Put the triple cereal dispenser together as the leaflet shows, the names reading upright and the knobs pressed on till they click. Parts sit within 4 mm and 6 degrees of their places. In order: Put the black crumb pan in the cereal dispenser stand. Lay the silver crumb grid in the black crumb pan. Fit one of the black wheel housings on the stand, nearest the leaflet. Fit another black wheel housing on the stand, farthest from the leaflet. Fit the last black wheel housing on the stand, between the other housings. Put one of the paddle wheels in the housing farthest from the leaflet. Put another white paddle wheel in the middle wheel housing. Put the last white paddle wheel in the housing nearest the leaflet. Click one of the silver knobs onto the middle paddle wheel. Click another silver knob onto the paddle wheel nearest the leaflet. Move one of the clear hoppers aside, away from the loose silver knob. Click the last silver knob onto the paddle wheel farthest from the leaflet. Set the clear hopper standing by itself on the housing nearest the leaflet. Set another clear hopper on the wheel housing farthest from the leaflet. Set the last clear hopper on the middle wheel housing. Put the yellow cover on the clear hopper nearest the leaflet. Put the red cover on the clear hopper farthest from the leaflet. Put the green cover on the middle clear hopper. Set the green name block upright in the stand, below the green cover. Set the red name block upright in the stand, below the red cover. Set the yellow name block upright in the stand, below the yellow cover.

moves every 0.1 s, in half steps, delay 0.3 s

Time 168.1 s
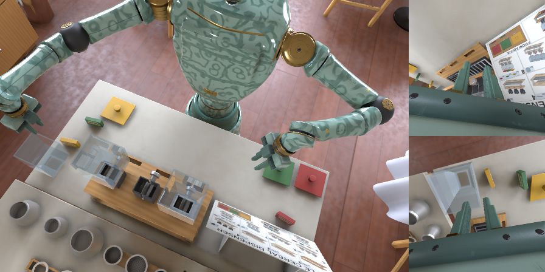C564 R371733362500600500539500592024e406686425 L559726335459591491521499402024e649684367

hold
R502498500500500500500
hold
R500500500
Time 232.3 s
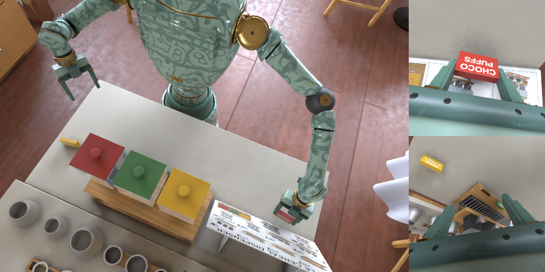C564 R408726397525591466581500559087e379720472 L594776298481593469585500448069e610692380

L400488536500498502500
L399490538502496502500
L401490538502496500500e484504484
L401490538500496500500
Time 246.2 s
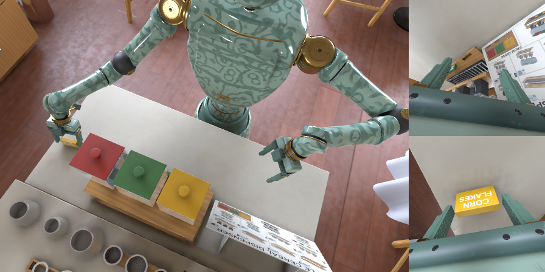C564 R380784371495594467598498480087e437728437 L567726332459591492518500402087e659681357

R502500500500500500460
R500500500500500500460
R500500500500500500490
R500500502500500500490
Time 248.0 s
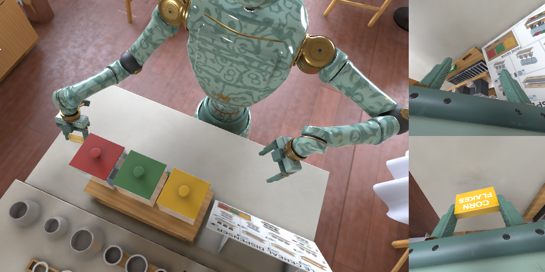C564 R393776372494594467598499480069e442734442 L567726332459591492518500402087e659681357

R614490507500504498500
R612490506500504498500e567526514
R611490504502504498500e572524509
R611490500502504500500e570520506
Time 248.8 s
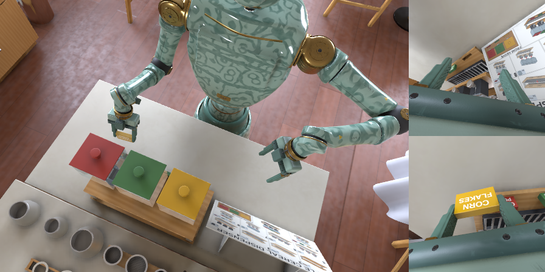C564 R441771374491594467596500473069e471748453 L567726332459591492518500402087e659681357

R596488450500506500500
R588488436e544494446
R585488430500504500500e519490442
R583488427498504500500e501488441
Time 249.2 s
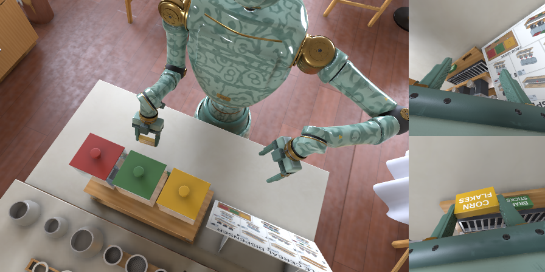C564 R464768368490594468595500470069e486750449 L567726332459591492518500402087e659681357

R580488427498504498500e501484437
R580488425498504498500e504480432
R582490425498504498500e502476430
R582492425498504498500e497470427
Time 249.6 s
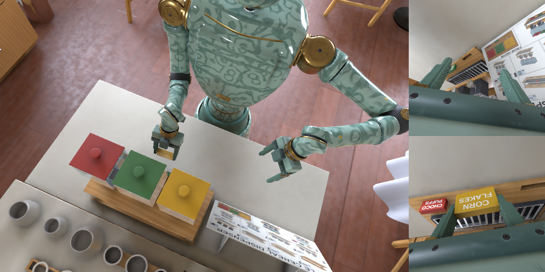C564 R483766352488594468594500467069e492748436 L567726332459591492518500402087e659681357

R580496427498504500500e501466427
R575506432e496462433
R554530451498502498500e487472454
R528550474e483488479
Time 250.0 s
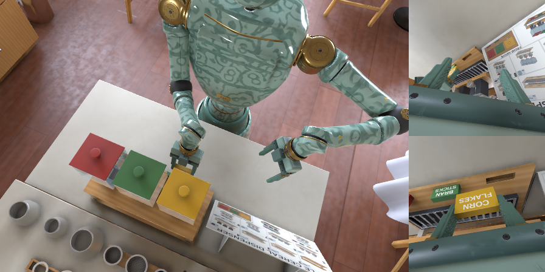C564 R501764336487594469593501463069e493742420 L568726332459591492518500402087e659681357

R511558492e482500497
R504552499
R498532502
hold
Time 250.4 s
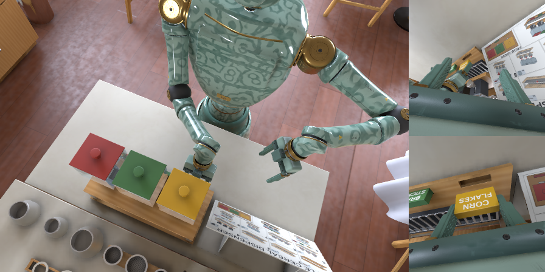C564 R511771327486594468592501462069e492736410 L567726332459591492518500402087e659681357

R500500502
hold
hold
hold
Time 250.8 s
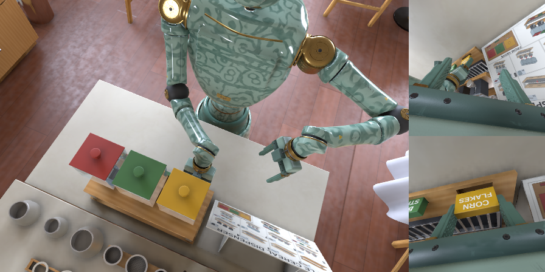C564 R511777327487594468593500462069e490737411 L567726332459591492518500402087e659681357

R500508500502500498500
R500516500502502498500
R500516500
R500514502
R500516502
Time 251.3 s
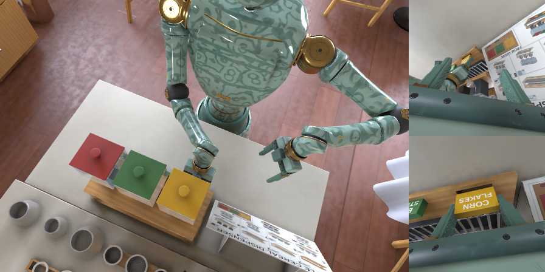C564 R511778327488594469592500462069e490737410 L568726332459591492518500402087e659681357

R500516502
R500508500
hold
hold
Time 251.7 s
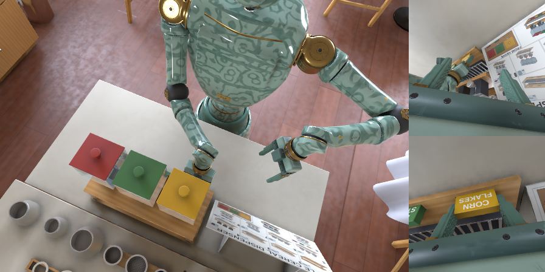C564 R511782327487594469592500461069e489737411 L567726332459591492518500402087e659681357

R500504500500500500518
hold
hold
hold
R500498502
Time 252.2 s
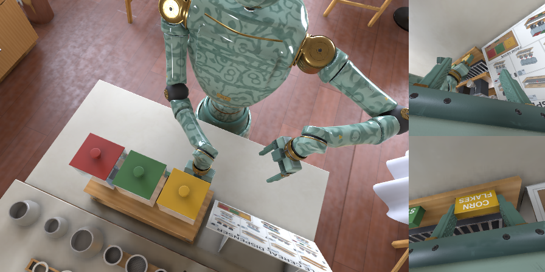C564 R512782327488594469592499461077e489737411 L567726332459591492518500402087e659681357

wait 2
R503478508
R506454517
R506440529
R505440537e511512520
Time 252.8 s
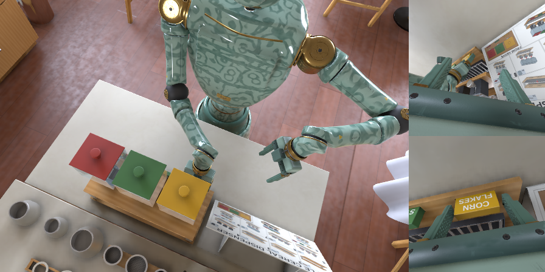C564 R511783327488594469592499461087e489737411 L568726332459591492518500402087e659681357

R502460527e479502503
R501486510e448488482
Re432478470
Re430470465
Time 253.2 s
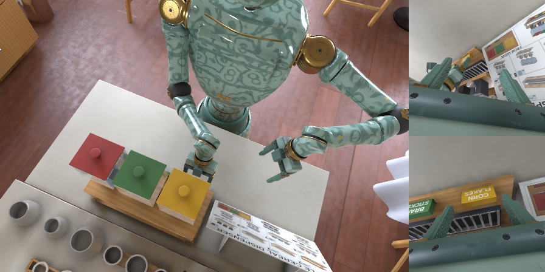C564 R513771332488594468592499461087e492739415 L568726332458591492518500402087e659681357

Re431462461
R502500502502498498500e433454460
Re439446459
Re446440458
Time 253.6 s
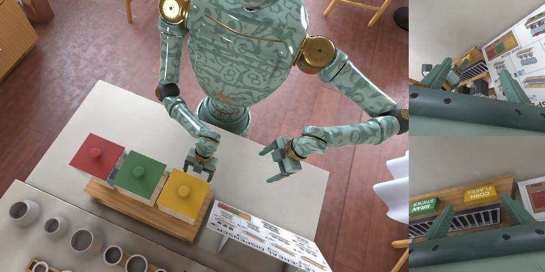C564 R513770334487594468592500461087e479735409 L567726332459591492518500402087e659681357

R500498502502500498523e452434458
R497482522e455446473
R495454550e456468496
R494438568500500500500
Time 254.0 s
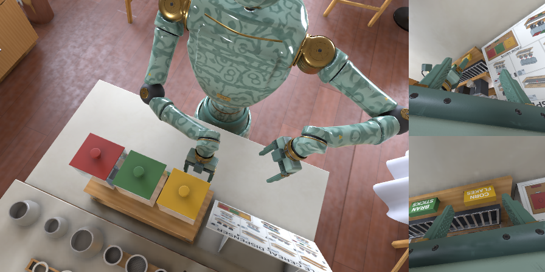C564 R513770334487594469592500462087e466724400 L568726332459591492518500402087e659681357

R496436568
R497448558
R498462542
R498476526
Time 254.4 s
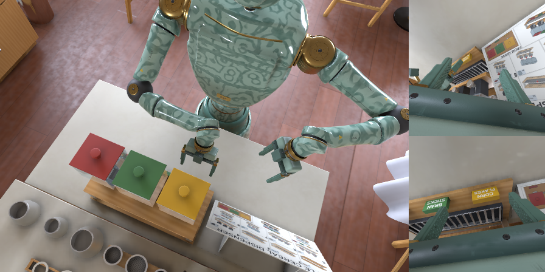C564 R512762343488594468592499462110e456716398 L567726332458591492518500402087e659681357

R498490512
hold
hold
hold
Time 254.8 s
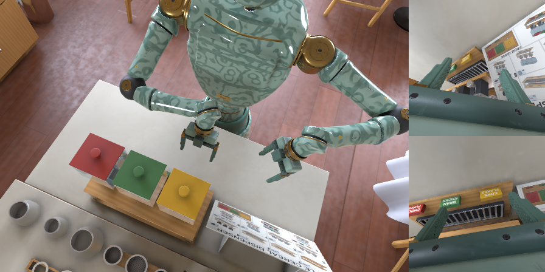C564 R511753352488594469592499462110e452713398 L567726332459591492518500402087e659681357

hold
hold
hold
hold
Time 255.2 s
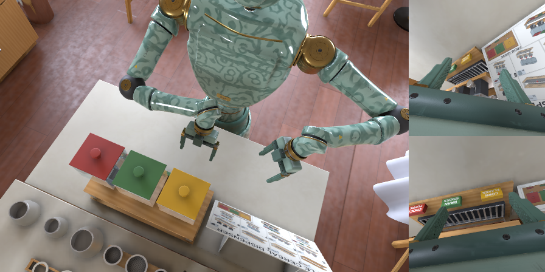C564 R511753352488594469592499462110e452712398 L568726332459591492518500402087e659681357

hold
hold
hold
hold
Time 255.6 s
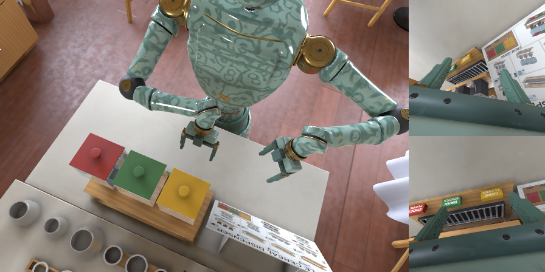C564 R511753352488594469592500462110e452712398 L567726332459591492518500402087e659681357

done
